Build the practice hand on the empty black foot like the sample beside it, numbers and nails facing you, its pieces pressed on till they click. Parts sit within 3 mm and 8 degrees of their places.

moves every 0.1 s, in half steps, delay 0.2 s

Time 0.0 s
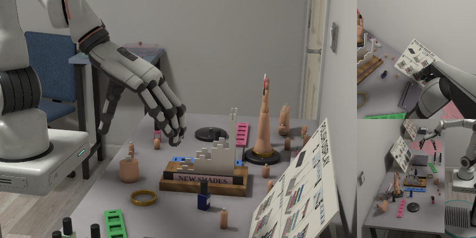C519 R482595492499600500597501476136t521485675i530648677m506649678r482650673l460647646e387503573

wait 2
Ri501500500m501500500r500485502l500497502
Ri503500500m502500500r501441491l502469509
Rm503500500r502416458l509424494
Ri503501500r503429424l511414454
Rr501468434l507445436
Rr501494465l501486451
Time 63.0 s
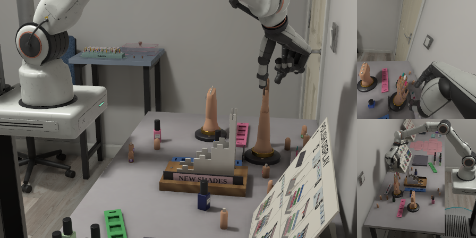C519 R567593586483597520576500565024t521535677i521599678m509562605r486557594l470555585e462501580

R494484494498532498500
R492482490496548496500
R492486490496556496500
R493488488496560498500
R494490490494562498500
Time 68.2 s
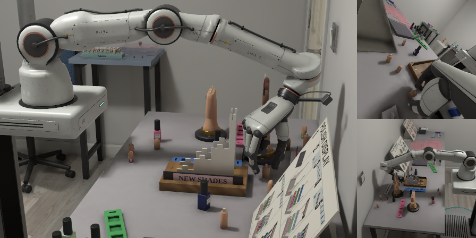C519 R563652569500600500410500456024t521535677i521599678m509562605r486557594l470555585e493555594

hold
R498498498
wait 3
Rt500506500i500496500
hold
Rt500506500i500496500
Rt500505500i500496500
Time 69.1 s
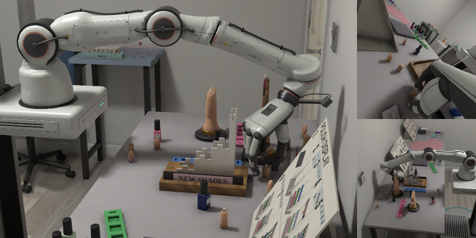C519 R563652569500600500410500456021t521538677i521597678m509562605r486557594l470555585e493555594

Rt500504500i500496500
Rt500504500i500496500
Rt500504500i500496500
Rt500504500i500496500
Rt500504500i500495500
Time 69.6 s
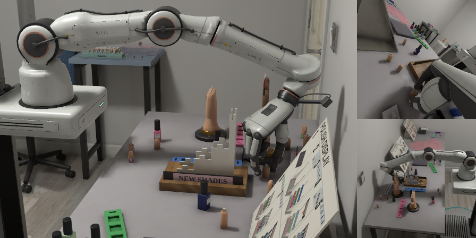C519 R563652569500600500410500456010t521545677i522591678m509562605r486557594l470555585e493555594

Rt500504500i500495500
Rt500504500i500495500
Rt500502499i500498499
Rt501505498i501494498m500500497r500500497l501501498
Rt501509497i502491497m500499495r500500496l501501496
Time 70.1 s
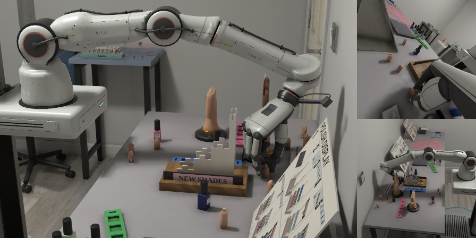C519 R563652569500600500410500456004t521549677i522587679m509562605r486557594l470555585e493555594

Rt501510497m500500495r500500496
R498498498i501491497m500500495r500500496l501501496
Rm500500496r500500496l501501497
Rm500500496r500501496l501501497
Rm500500496r500501496l500501497
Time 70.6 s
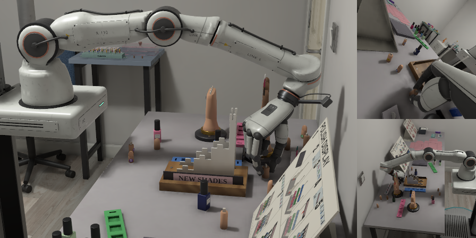C519 R563652569500600500410500456003t522549676i522586678m509562598r486557588l470557579e493555594

Rm500500496r500501496l500500497
Rm500500496r500501496l500501497
Rm500500496r499501496l500501497
hold
Rm500501497r499502498l500501498
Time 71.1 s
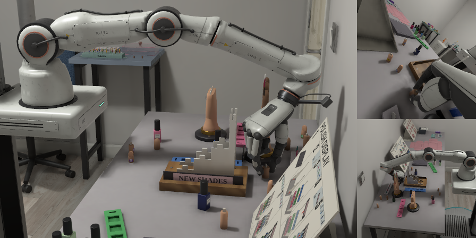C519 R563652569500600500410500456003t522550676i522586678m509562592r486559582l470558574e493555594

hold
hold
R496480500
R496458500
R498432500
R496414498
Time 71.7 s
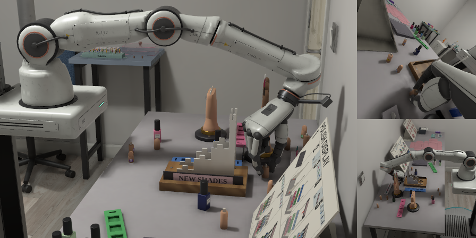C519 R563650569500600500410500456004t522550676i522586678m509563589r485560580l469559572e492551594

R496398498
R496396500
R496392500
R492394502
R481400515
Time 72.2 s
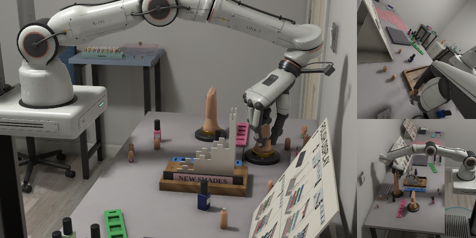C519 R563625569501600500410501456004t522550676i522586678m509563589r485560580l469559572e489538594

R469406531500504502500
R452420550500506502500
R441438561500506502500
R431452569500506502500
R425462572500506502500
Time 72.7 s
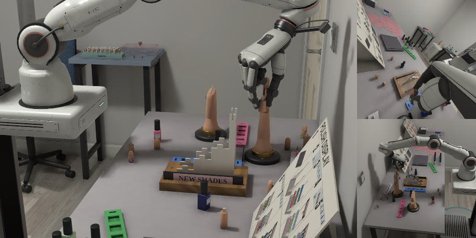C519 R556601577501600500409501458004t522550676i522586678m509563589r485560580l469559572e480518599

R423472572500508502500
R423478572500508504500
R421484572500508504500
R420488576502510502500
R426494578502512502500
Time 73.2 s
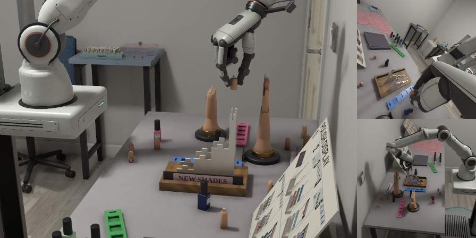C519 R537593596501600499407501464004t522550676i522586678m509563589r485560580l469559572e464500606

R432500583502512504500
R446510591502512504500
R465516596502514502500
R485524601502514502500
R505528598502512502500
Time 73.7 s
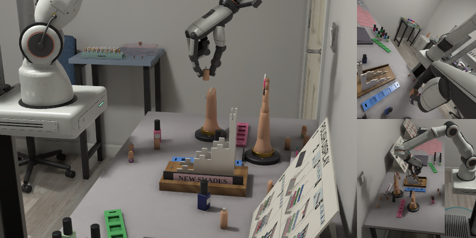C519 R520594621501600499403501475004t522550676i522586678m509563589r485560580l469559572e455494612

R521528595504512502500
R531530597504512502500
R535530596504510500500
R535534594502508498500
R530540589504508498500
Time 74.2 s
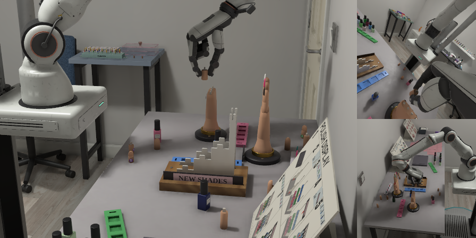C519 R525601645499600499401499485004t522550676i522586678m509563589r485560580l469559572e466506623

R526548577504506498500
R516550549504504498500
R507546522
R502528506
R500512502
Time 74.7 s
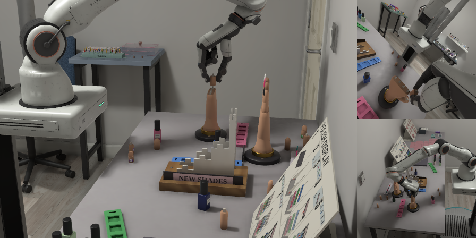C519 R532614664499600499400499490004t522550676i522586678m509563589r485560580l469559572e474520632

hold
hold
hold
R498514500
R498526500
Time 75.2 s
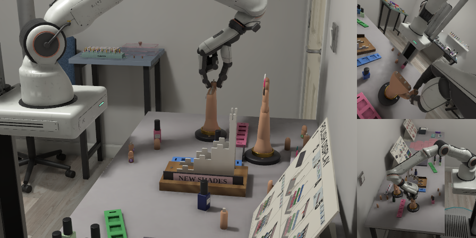C519 R532616664500600500400500490004t522550676i522586678m509563589r485560580l469559572e474521632

R498528500
R498516498
R498514498
R498512498
R498508498
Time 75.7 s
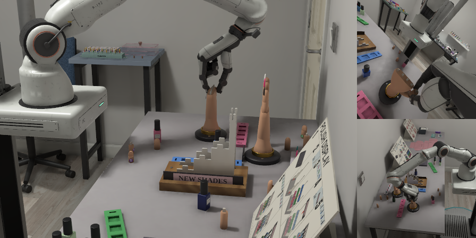C519 R532622665500600500400500490004t522550676i522586678m509563589r485560580l469559572e476523632

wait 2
Rt500506498i501493498m500501500r500501499
Rt500502499i500498499m500501500
Rt500499500i500501500m500499500r500499500
Rt500499500i500501500m500499500r500499500
Rt500498500i500502500
Rt500497500i500502500
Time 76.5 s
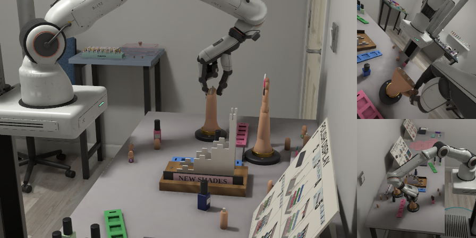C519 R532623665500600500400500490006t522549676i522588678m509563589r486560580l469559572e476523632

Rt500492500i500506500m500500503r500500502l500499502
Rt500488500i499510500m500497505r500499505
Ri499507500m500499510l501497507
Rt500493500m500500509r500498509l501499504
R498494498i500501500m500500505l501498507
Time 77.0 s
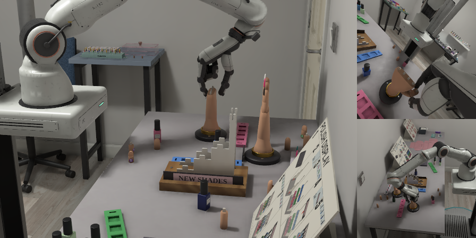C519 R532623665500600500400500490021t522537676i521598678m509561595r486559584l469558575e476523632

R498476498m499500503r500499506l501499506
R496458498m499500503r500500503
R484456497500502500500m500500503r500500503
R470466495m500500503l500500501
R458480494m500501503
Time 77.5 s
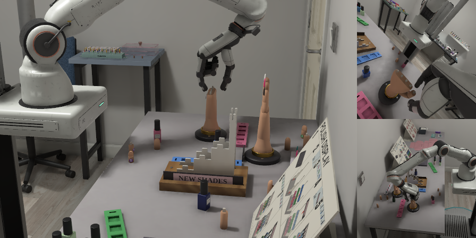C519 R530616664500600500400500491025t521534676i522599678m509561603r486557593l470556584e474520631

R456494494
R470506493
R488512497
R498516498
R498524498t500500501
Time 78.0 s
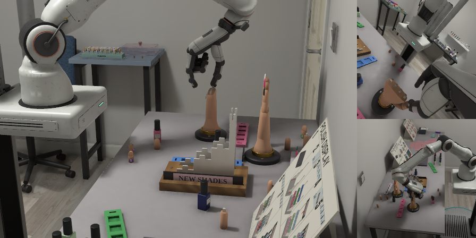C519 R523616664501600500400501491024t521535676i522599678m509562605r486557594l469556584e469512630

R496538496
R496550496
R494552496t500496502
hold
Rt501493503
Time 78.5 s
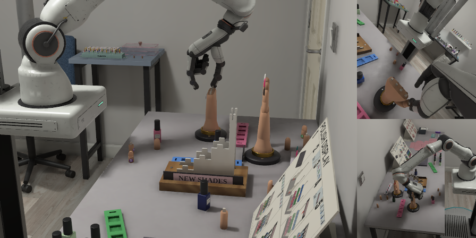C519 R524617664505600501400505492020t521539674i522599678m509562605r486557594l469556584e468511630

Rt501492504
R492544496t501491504
R492516496t500490504
R494486494497496512500t500489504
R510468490496492510500
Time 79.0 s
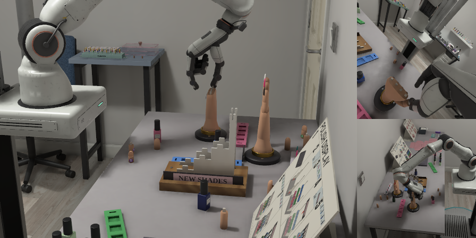C519 R523616664504600500400504491024t522535677i522599678m509562605r486557594l469556584e467511630

R527456481496484506500t500497500
R551460468494470504500t500504498
R570464459492458500500t500506498
R580470454490454498500
R584474452490452496500t500502499
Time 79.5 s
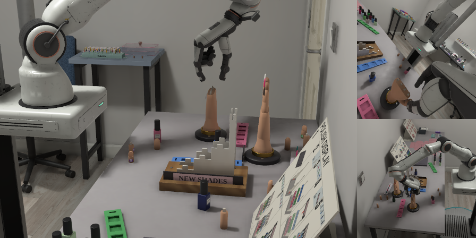C519 R534607658501600498405500470027t522532677i522599678m509562605r486557594l469556584e472517631

R586478452490452494500
R584480452490450492500
R584482450492450490500
R588484450492450490500
R592488448492448490500
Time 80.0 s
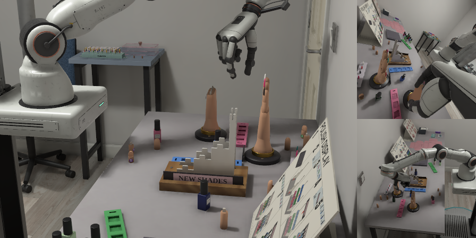C519 R557601645507600493428500431025t522534676i522599678m509562605r486557594l469556584e479529633

R588494448494448490500
R588500448495450488500
R590506448495448486500
R588516450495450486500
R586524450497450486500
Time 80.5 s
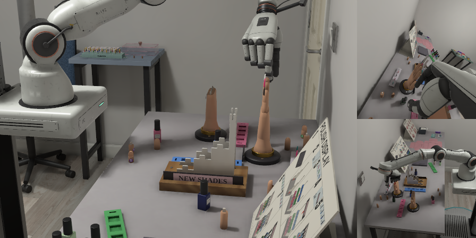C519 R584602630517598494472499404025t522534676i522599678m509562605r486557594l469556584e481531630

R578540454499454488500
R568554459501460488500
R551574470500470490500
R531588478500482492500
R514594491500492494500
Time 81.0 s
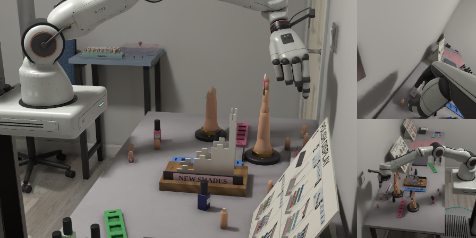C519 R601615620524597501505500400025t522534676i522599678m509562605r486557594l469556584e482530623

R504590496
R500574498
R498554498
R498530496
R498510498
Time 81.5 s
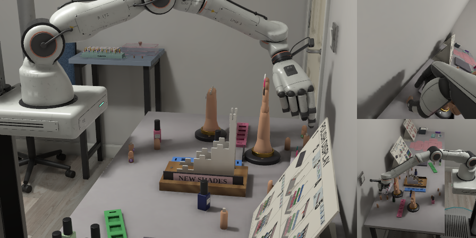C519 R603637620526597502509500400025t522534676i522599678m509562605r486557594l469556584e486538624

R498500498
hold
hold
R498478498
R498454498
R496430498
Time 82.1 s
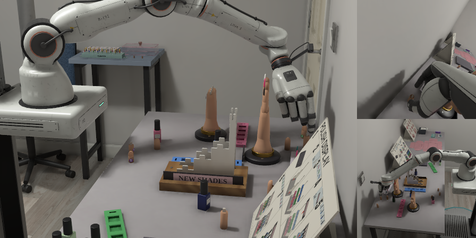C519 R603637619526597502509500400025t522534676i522599678m509562605r486557594l469556584e486538624

R496418498
R498410498
R498406498
R498404498
R496406498
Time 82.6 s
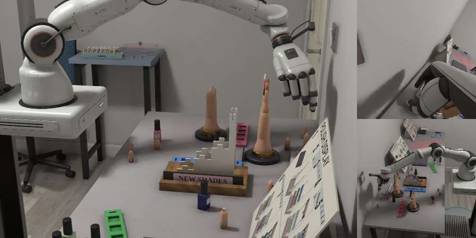C519 R603616619526596502509500400025t522534676i522599678m509562605r486557594l469556584e482528623

R496412498502504500500
R496414500502508500500
R496426500500510502500
R498448500
R498474500500504500500
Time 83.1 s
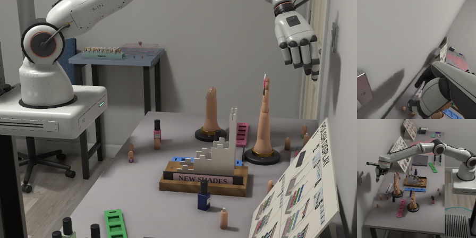C519 R603592620526597501504500400025t522534676i522599678m509562605r486557594l469556584e480525622

hold
hold
hold
hold
hold
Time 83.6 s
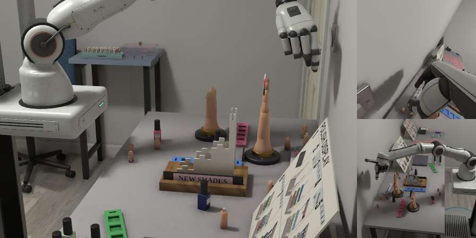C519 R603589620526597501502500400025t522534676i522599678m509562605r486557594l469556584e481527623

R498498496
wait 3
R496500498
R496506498e500512500
R496518498e500524500
R498530498e502536500
R498540498e502540500
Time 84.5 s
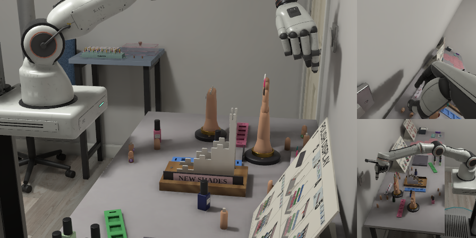C519 R603591620526597501502500400025t522534676i522599678m509562605r486557594l469556584e481529623

R498548496e502542500
R496544498e500542500
R496538498e500542500
R496538498e500544500
R498540498e502546500
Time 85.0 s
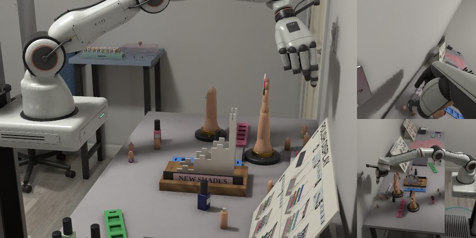C519 R603603620526597501502500400025t522534676i522599678m509562605r486557594l469556584e481539623

R498540498e502544500
R498538498e502542500
R498534498e500540500
R498532498e500540500
R496532498e500540500
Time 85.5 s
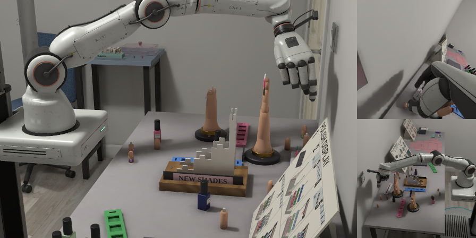C519 R603614620526597501502500400025t522534676i522599678m509562605r486557594l469556584e481550623

R496534498e500542500
R498540498e502544500
R498538498e502544500
R498536498e500542500
R496536498e500542500
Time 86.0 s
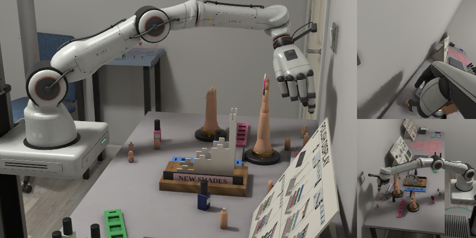C519 R603625620526597501502500400025t522534676i522599678m509562605r486557594l469556584e481561623

R496538498e500544500
R498540498e502548500
R498534498e502546500
R498526498e502542500
R498514498e502528500
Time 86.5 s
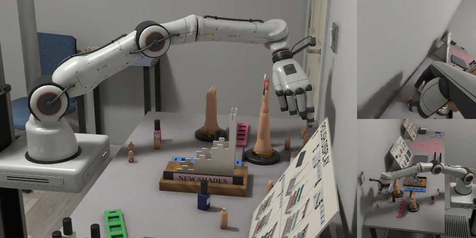C519 R603636619526597501502500400025t522534676i522599678m509562605r486557594l469556584e481573623

hold
hold
hold
hold
R498508498500492500500
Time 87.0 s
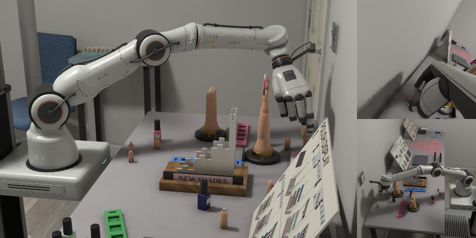C519 R603638619526597501502500400025t522534676i522599678m509562605r486557594l469556584e481576623

R500516498500486500500
R500528496500486500500
R498536496500490500500
R498536498
R498528500500498498500
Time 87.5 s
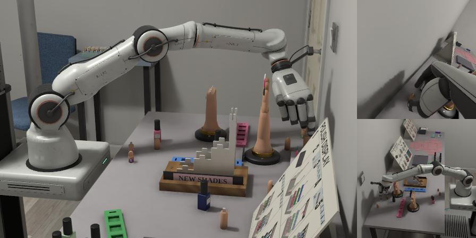C519 R603643619525597503511500401025t522534676i522599678m509562605r486557594l469556584e479571621

R498516500
R498506498
hold
hold
hold
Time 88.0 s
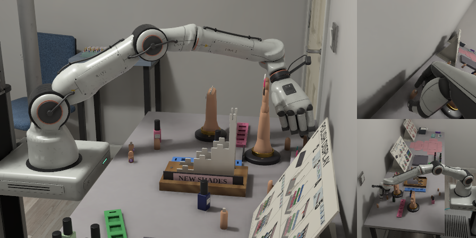C519 R604649619526597503512500401025t522534676i522599678m509562605r486557594l469556584e479571621

Rt500504500i500496500
R498498500
Rt500504500
Rt500504500i500496500
Ri500496500
Rt499503500
Rt499503500i499496500
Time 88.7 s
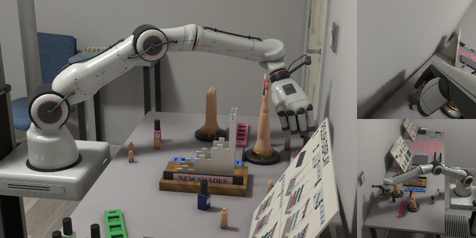C519 R604649620526597503512500401016t522540676i522594678m509562605r486557594l469556584e479572621

Rt500504500i500496500
Ri500496500
Rt500504500i500495500
Rt500503500i500495500
Rt500504500i500495500
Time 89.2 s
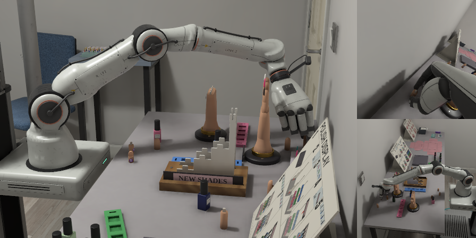C519 R604649619526597503512500401009t522545676i522589678m509562605r486557594l469556584e479572621

Rt500504500i501495500
Rt500499500i500499500
Rt500503499i501496499m500500499r500500499
Rt500507498i501492497m500500496r500500496l501501497
Rt501510497i501491497m500499495l501501496
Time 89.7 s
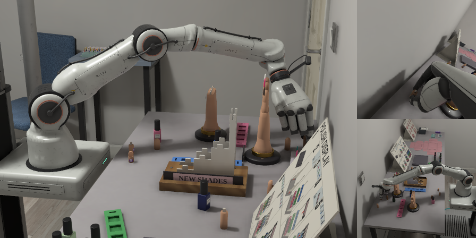C519 R604649619526597503512500401005t522547677i522584678m509562605r486557594l469556584e479572621

Rm500500495r500500496
R498498498t501510497i501492497m500500495r500500496l501501497
Rm500500496r500500496l501501497
Rm500500496r500501496l501501497
Ri501491498m500500496r500501496l500501497
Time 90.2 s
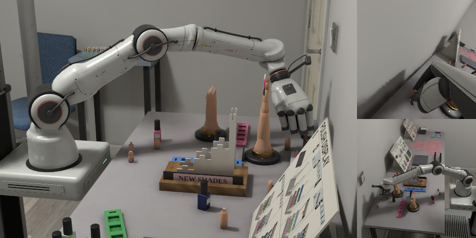C519 R604649619526597503512500401003t522548676i522583678m509562598r486557588l470557579e479572621

hold
Rm500500496r499501496l500501497
Rm500500496l500501497
hold
Rm500501497r500502498l500500498
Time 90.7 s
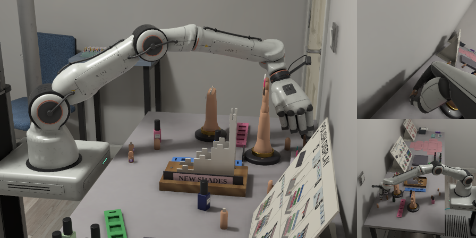C519 R604649619526597503512500401003t522548676i522583678m509562593r486558582l470559575e479572621

hold
hold
R498480498m500501499r499502499
R498458498
R498430498
R496414500
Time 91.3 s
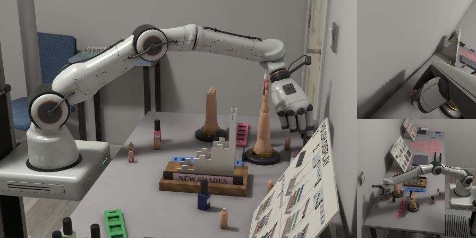C519 R604646619526597503512500401004t522548676i522584678m509564589r486561580l469559572e479571621

R492400502500496500500
R488398505500490502500
R479408511500476500500
R467426518500464500500
R457434524500454500500
